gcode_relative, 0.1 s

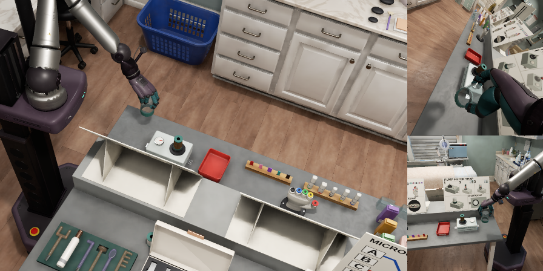R 379 191 1042, 1 0 -100, 95 -32 1, 46, tips 16 16 124, 25 77 125, 6 77 125, -10 43 56, -22 42 51. Base. Camera 799 -988 2514, -8 59 -80, 96 27 10

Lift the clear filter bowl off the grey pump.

G91 G1 X-0.4 Y0.5 Z-23.5 A0.1 B0.1 C2.3 S31.6
